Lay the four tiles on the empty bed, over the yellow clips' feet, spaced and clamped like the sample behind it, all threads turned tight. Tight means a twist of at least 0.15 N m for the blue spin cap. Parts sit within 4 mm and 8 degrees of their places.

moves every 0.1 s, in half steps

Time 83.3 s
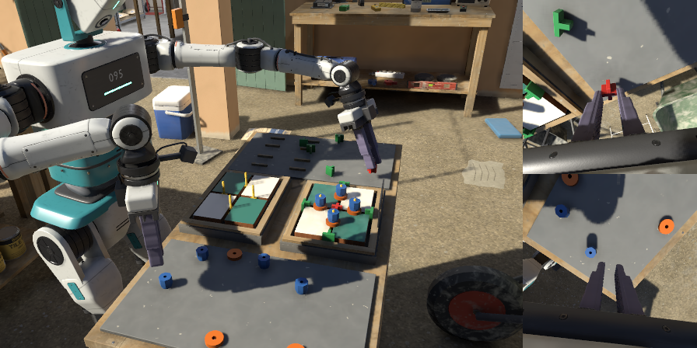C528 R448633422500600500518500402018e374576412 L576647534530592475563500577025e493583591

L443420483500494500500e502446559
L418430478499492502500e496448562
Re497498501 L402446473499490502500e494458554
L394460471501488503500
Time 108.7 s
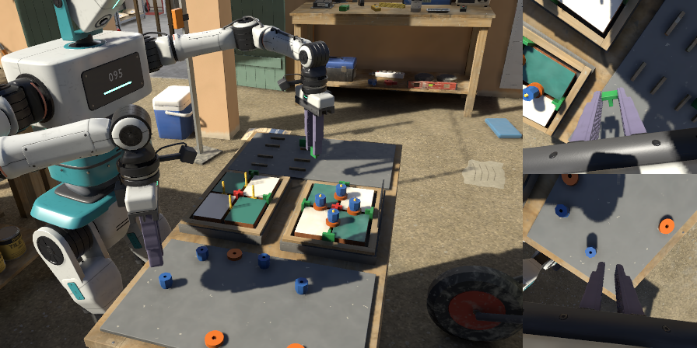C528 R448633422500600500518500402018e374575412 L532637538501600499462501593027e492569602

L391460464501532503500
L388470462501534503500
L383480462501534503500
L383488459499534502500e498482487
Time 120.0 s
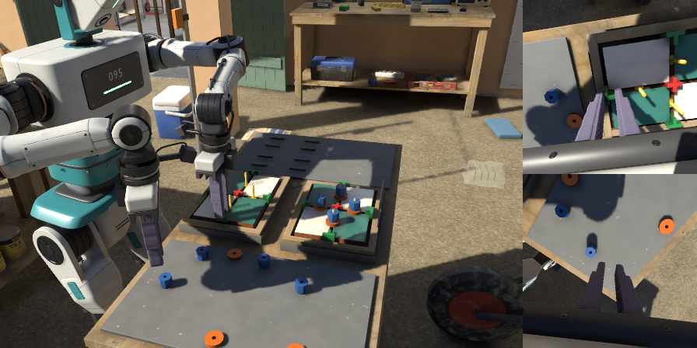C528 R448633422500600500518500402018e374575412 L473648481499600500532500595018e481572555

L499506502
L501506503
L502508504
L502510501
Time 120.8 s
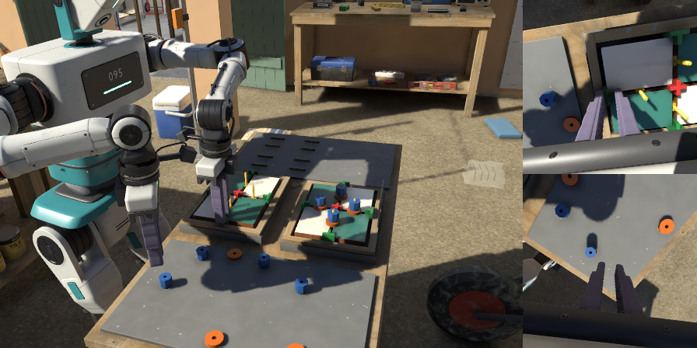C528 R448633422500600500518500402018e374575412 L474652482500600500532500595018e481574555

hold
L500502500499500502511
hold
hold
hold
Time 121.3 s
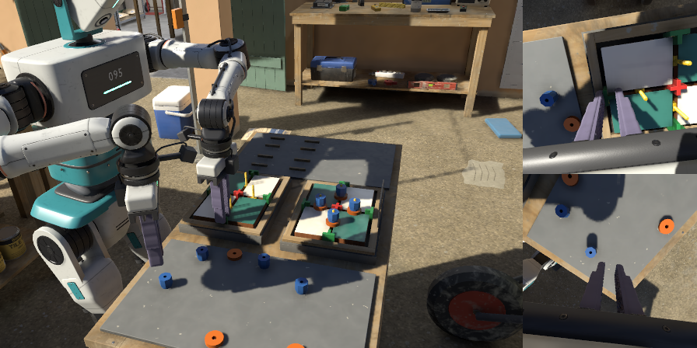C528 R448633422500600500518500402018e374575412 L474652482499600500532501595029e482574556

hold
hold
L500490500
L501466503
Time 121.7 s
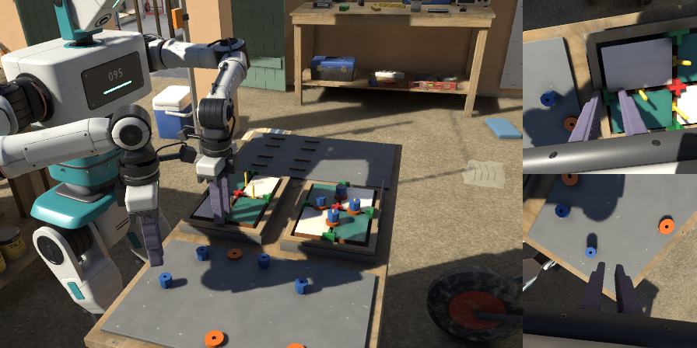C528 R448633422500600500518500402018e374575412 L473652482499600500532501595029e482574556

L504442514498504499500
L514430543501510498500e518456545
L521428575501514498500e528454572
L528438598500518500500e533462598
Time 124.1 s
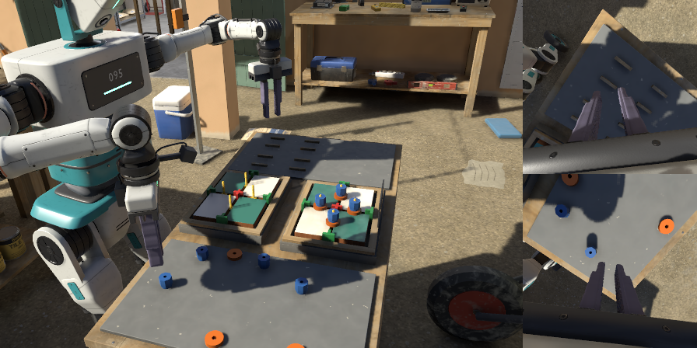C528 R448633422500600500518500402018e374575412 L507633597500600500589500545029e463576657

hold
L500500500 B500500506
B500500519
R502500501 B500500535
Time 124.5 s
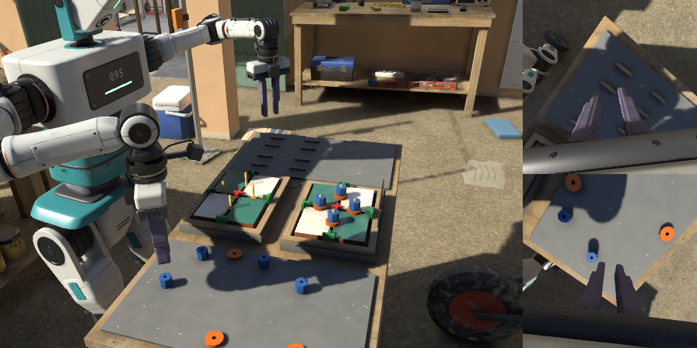C528 R452633425500600500521500402018e378575411 L505633602500600500588500548029e460576659

L501502503 B500500549
B500500559
R502500501 L499500502 B500500566
B500500568
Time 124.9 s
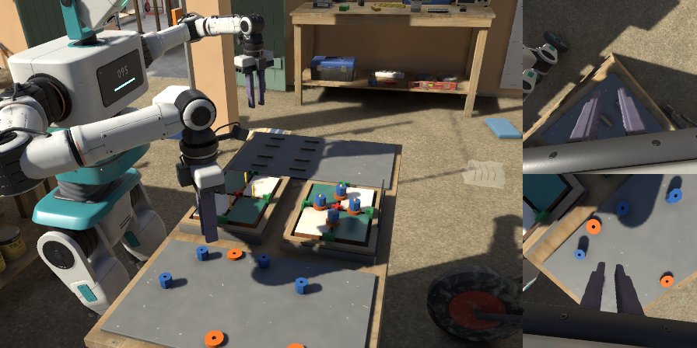C528 R474633441500600500539500408018e401575414 L493633625500600500577500563029e440576672

L499500502 B500500566
B500500559
B500500549
R498500499 B500500535
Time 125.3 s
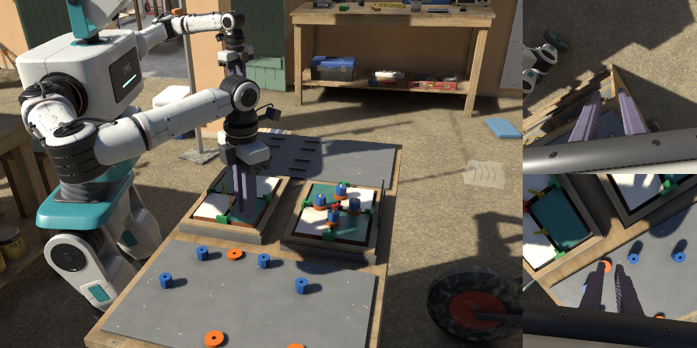C528 R491633459499600500554500416018e425575421 L478633644500600500565500576029e416576681

L502500497 B500500519
R499500497
R499500497
hold
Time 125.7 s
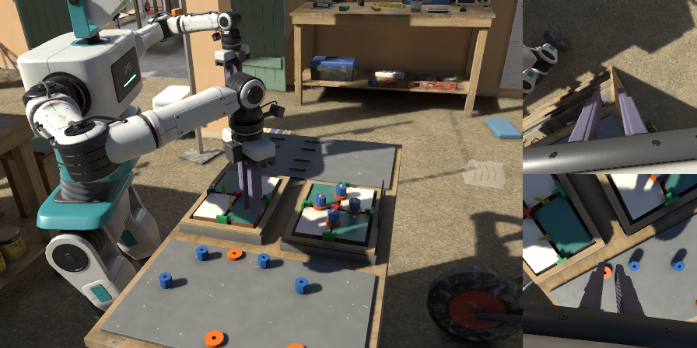C528 R492633461500600500556500417018e429575422 L477633645500600500564500577029e412576682

L500500500
R500500500
hold
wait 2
R494496475500502500529
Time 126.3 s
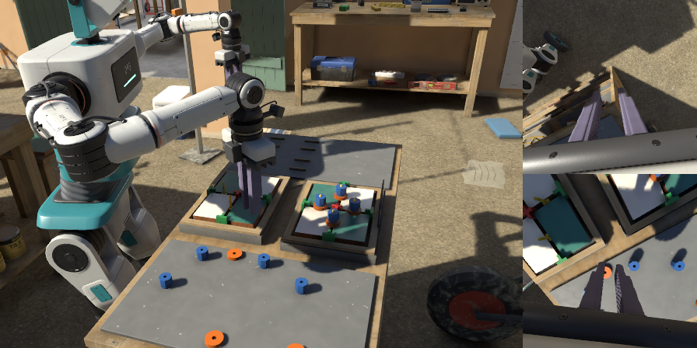C528 R492633460500600500556500417018e429575422 L477633645500600500564500577029e412576682

R486492445
R476492414500504500500
R469498394500506500500
R467506383500508500500
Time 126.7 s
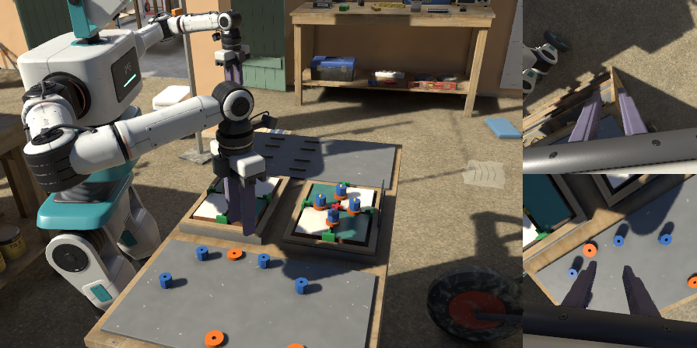C528 R486632441500600500552500415047e419576416 L477633645500600500564500577029e412576682

R468510381500508500500
R468514384500506500500
R468520384500506500500
R469528387498508499500
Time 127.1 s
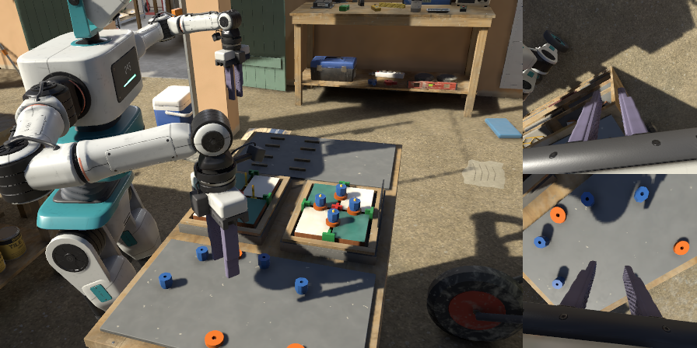C528 R479636415500600501548501412047e406578411 L477633645500600500564500577029e412576682

R470538392497506501500
R475548411497504501500
R481556433498504499500
R490550462
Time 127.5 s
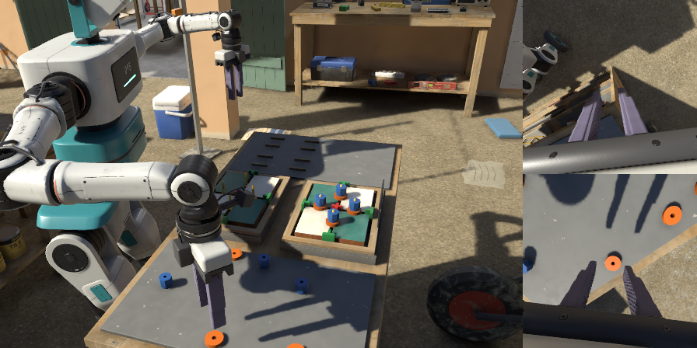C528 R474647397500600500545500411047e401580410 L477633645500600500564500577029e412576682

R496538484
R501520498
hold
hold
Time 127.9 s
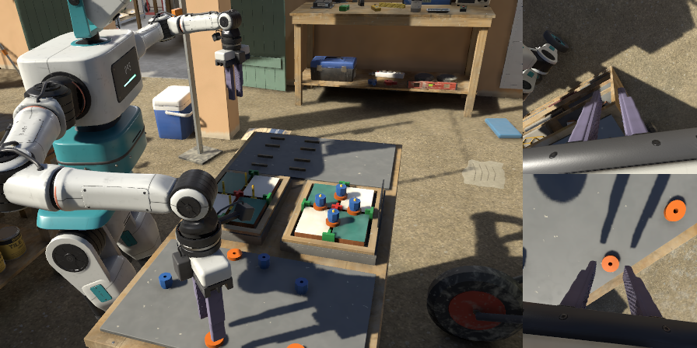C528 R474651397500600500545500411047e400581410 L477633645500600500564500577029e412576682

R500500500
R500504500
R500522500
R501538498502502501500
R501538498
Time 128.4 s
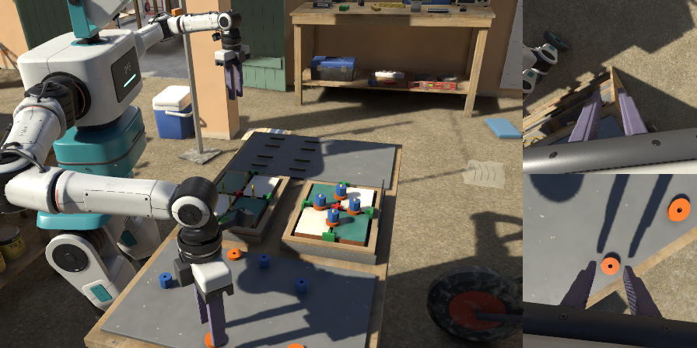C528 R474655396500600500544500410047e401581410 L476633645500600500564500577029e412576682

R500526500500500500500
R499516502
R500510500
hold
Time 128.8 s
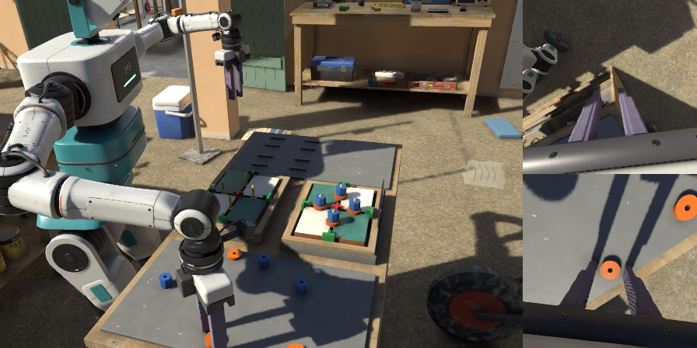C528 R474659396500600500544500410047e401582410 L477633645500600500564500577029e412576682

hold
R500500500500500500460
R500500500500500500460
R500500500500500500460
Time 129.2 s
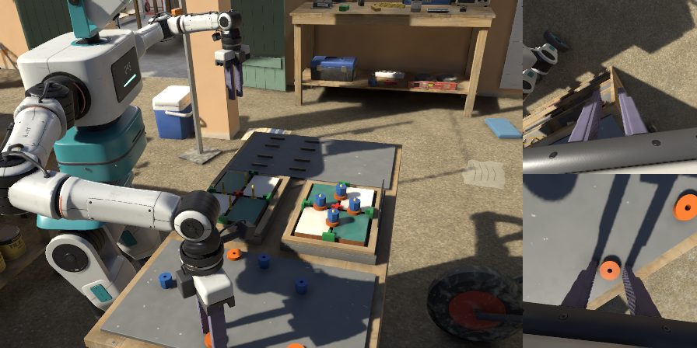C528 R474659396500600500544500410035e401582410 L477633645500600500564500577029e412576682

R500500500500500500465
hold
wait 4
R501474510
R501448526
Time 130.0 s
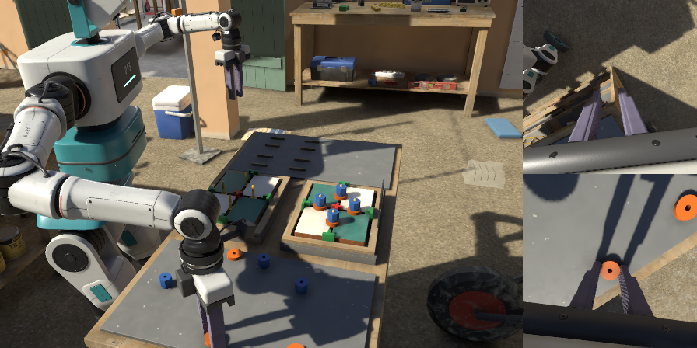C528 R474659396500600500544500410033e401582410 L477633645500600500564500577029e412576682

R502438559
R503442594e497486498
R502452615e506486501 Le498496499
R504464623e518492501
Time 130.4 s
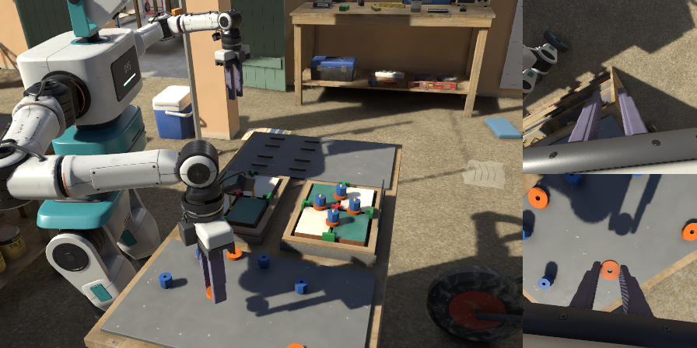C528 R475646412500600499544499410033e400579410 L477633645500600500564500577029e412576682

R504476628e529498506
R506480629e539498509
R505486630e548496512
R503490629e557494517 Le498498499
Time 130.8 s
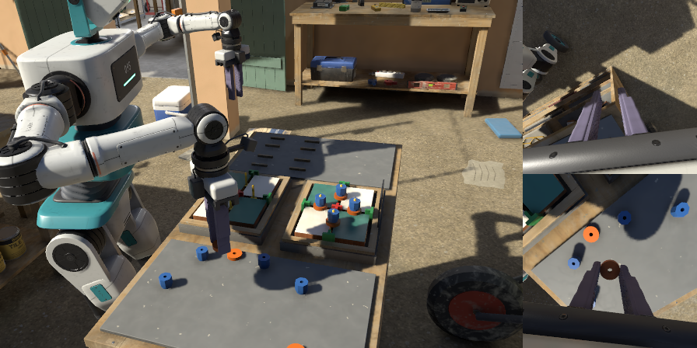C528 R476640443500600499544500410033e408578412 L477633645500600500564500577029e412576682

R503492629e565492524
R505494630
R505496630
R505500626
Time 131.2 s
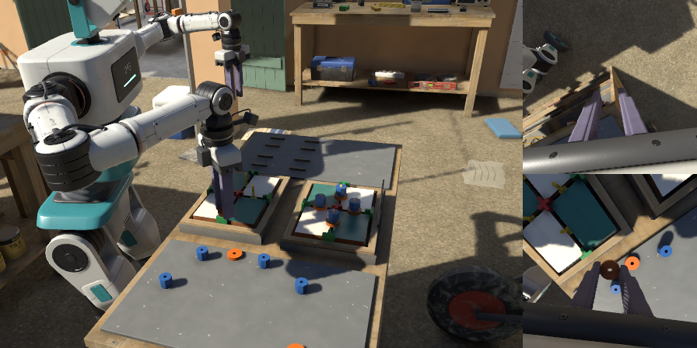C528 R477639472500600499544500410033e424577419 L477633645500600500564500577029e412576682

R503504613
R503508594
R502512564
R501516533
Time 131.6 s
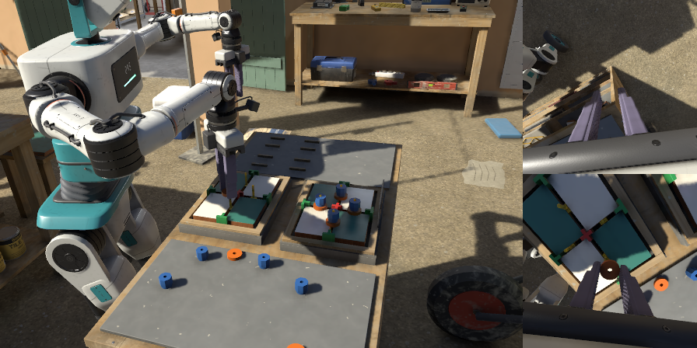C528 R477641492500600500544500410033e438578429 L477633645500600500564500577029e412576682

R500510512
R500504504
hold
hold
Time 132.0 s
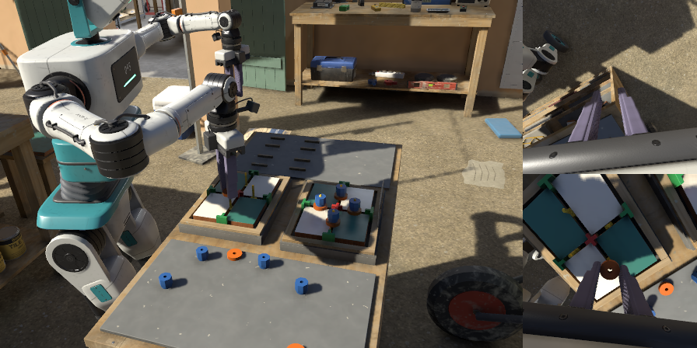C528 R477642494500600500544500410033e439579430 L477633645500600500564500577029e412576682

R499502497
R499504497
R500508500
R500514500
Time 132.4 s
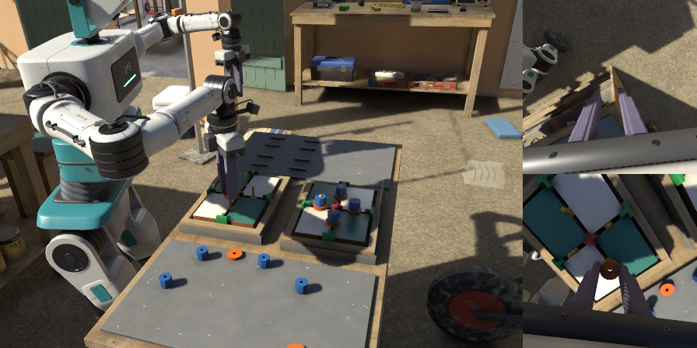C528 R477643494500600500544500410033e439579429 L477633645500600500564500577029e412576682

R500522500
R500528500
R500532500e500504500
R500530500e500504500
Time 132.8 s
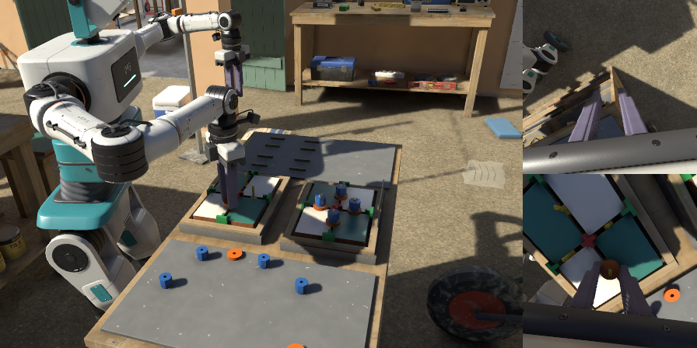C528 R477650494500600500544500410033e439581429 L476633645500600500564500577029e412576682

R503520499
R500510500
R500504500
hold
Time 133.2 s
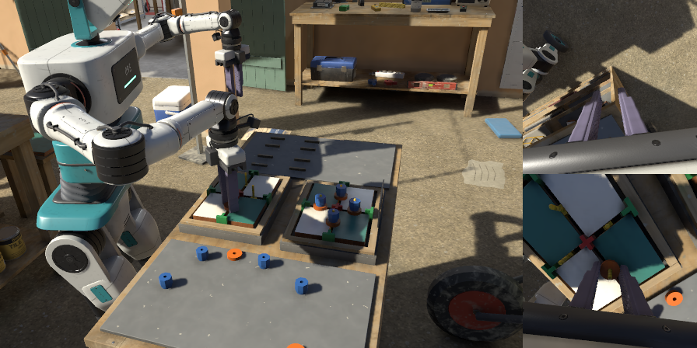C528 R477652494500600500544500410033e439582429 L477633645500600500564500577029e412577682

hold
hold
R500500500500500500511
hold
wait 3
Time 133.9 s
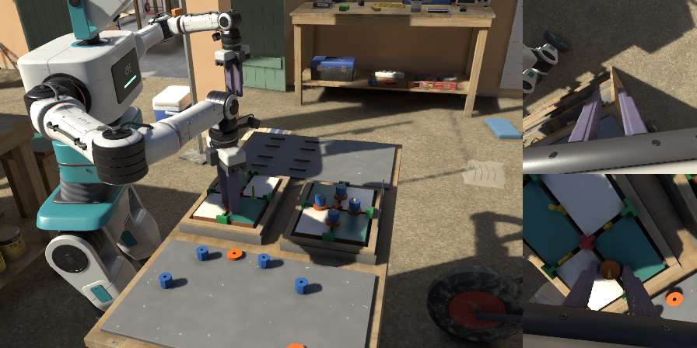C528 R478652494500600500544500410044e439582429 L477633645500600500564500577029e412577682

hold
R500486500
R500460500
R500446496500502500500
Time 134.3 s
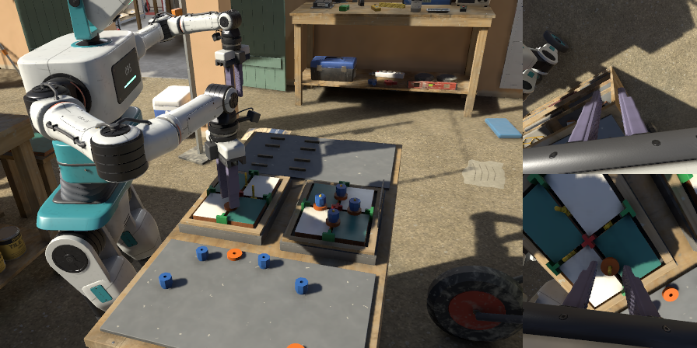C528 R478646494500600500544500410044e439580429 L477633645500600500564500577029e412577682

R500448484500504500500
R503458455500508500503
R508472414499516502500
R510488388499522502500
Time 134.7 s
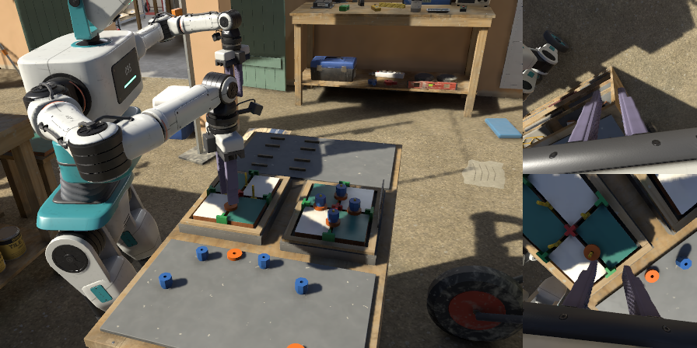C528 R479638480500600500536500407045e433577424 L477633645500600500564500577029e412577682

R512506377500524500500
R509526385500522500500e436508463
R507544405500518500500e450508475
R506552434498512499500
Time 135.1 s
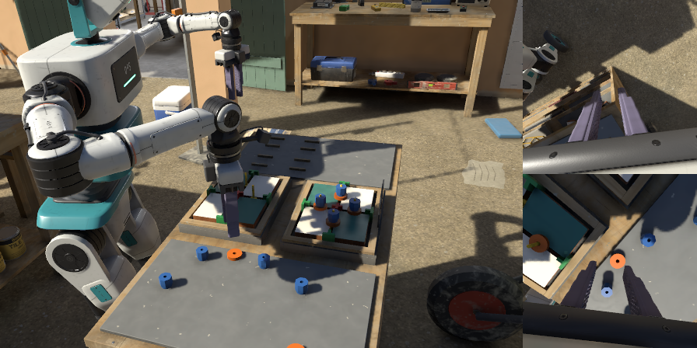C528 R480645458500600501521501402047e419579416 L476633645500600500564500577029e412576682

R505548468498506499500
R502532492
R500514500
R500502500
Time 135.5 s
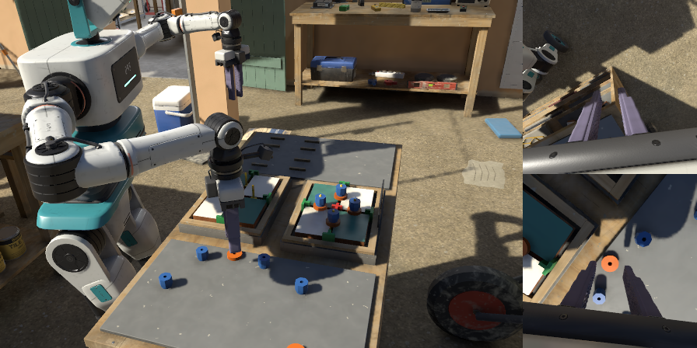C528 R481651455500600500520500402047e417581415 L476633645500600500564500577029e412576682

hold
hold
R500520500
R502540501
R502538501
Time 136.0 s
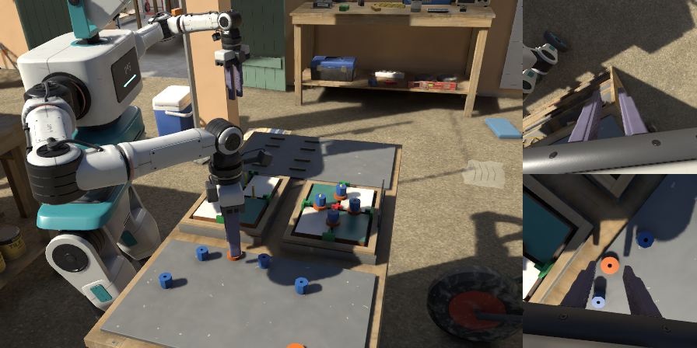C528 R481655455500600500520500402047e417582415 L476633645500600500564500577029e412576682

R500524500
R500516500
R500510500
hold
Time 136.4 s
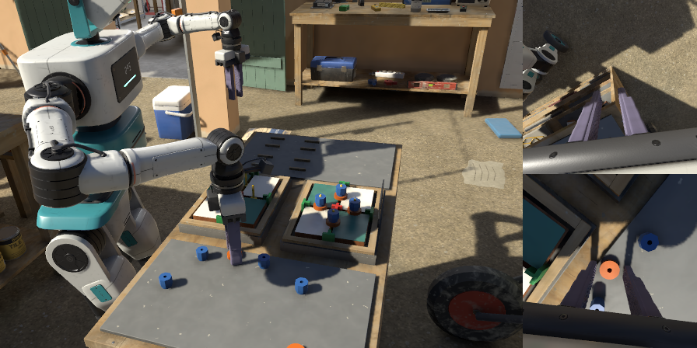C528 R481659455500600500520500402047e418583416 L477633645500600500564500577029e412576682

R500502500
R500500500498500499460
R500500500498500499460
R500500500500500500460
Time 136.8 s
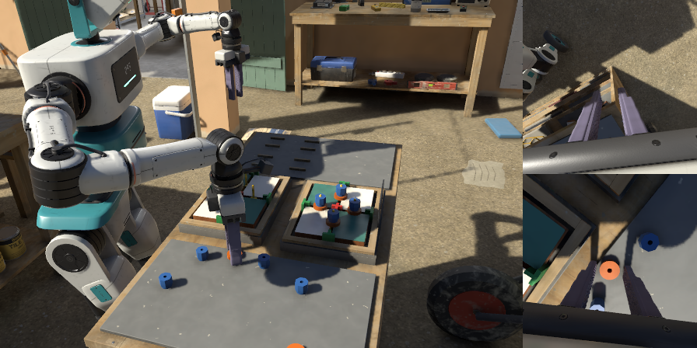C528 R481659455500600500520500402047e418583416 L477633645500600500564500577029e412576682

hold
hold
R500500500500500500469
hold
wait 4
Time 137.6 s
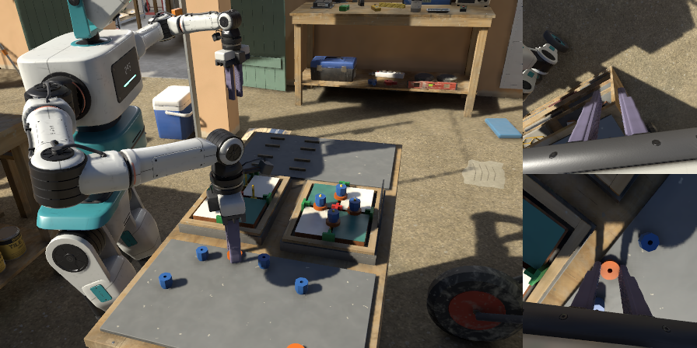C528 R481659455500600500520500402031e418583416 L477633645500600500564500577029e412576682

R501474505
R503446518
R511434548
R518436580
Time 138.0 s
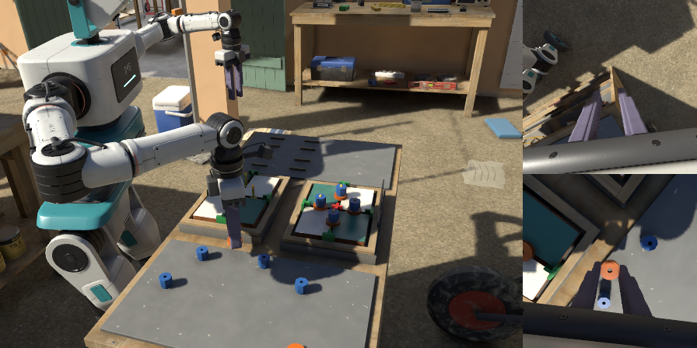C528 R482650460501600500520500402031e421581417 L476633645500600500564500577029e412576682

R523448604e575480542
R524462614e578480553
R525476616e583488565
R525484616e579492572
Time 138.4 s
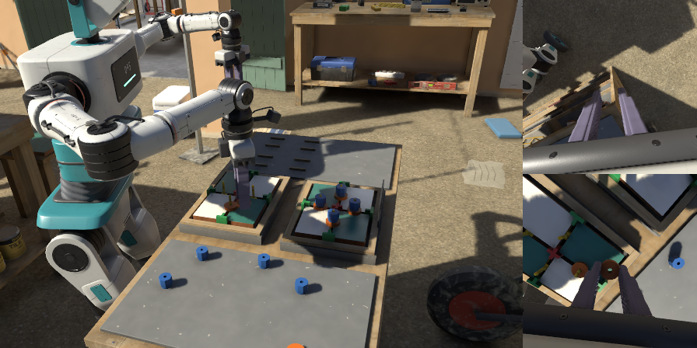C528 R487641484500600499520499402031e438578428 L476633645500600500564500577029e412576682

R523492606e564494565
R518500587
R513508556
R507512532
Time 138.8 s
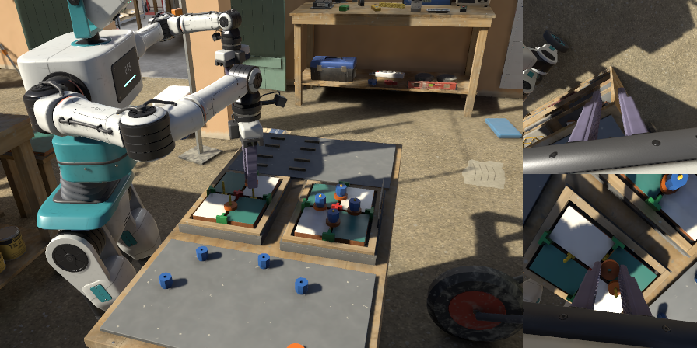C528 R491641503500600499520499402031e449577441 L477633645500600500564500577029e412576682

R502510513
hold
hold
R500500500500502500500
